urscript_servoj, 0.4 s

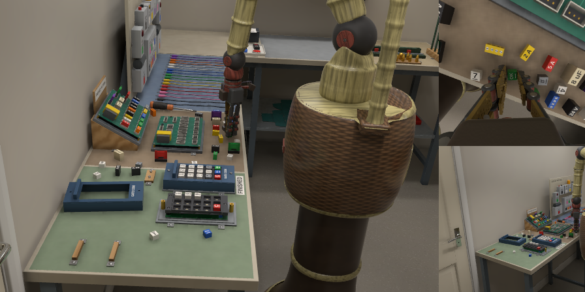R joints 33 25 46 99 1 10 -67, 401 -240 31, 1 0 -100, 55 -83 0, 21. Torso joints 383. Base. Camera 284 1449 797, 8 -89 -44, -99 -11 5
servoj([0.5780, 0.4434, 0.7975, 1.7210, 0.0118, 0.1699, -1.1747])
rq_move(215)
set_torso([0.383])
set_base([0.000, 0.000, 0.0000])

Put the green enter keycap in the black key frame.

servoj([0.5774, 0.4490, 0.7983, 1.7155, 0.0103, 0.1677, -1.1725])
rq_move(233)
set_base([0.000, 0.000, -0.0001])
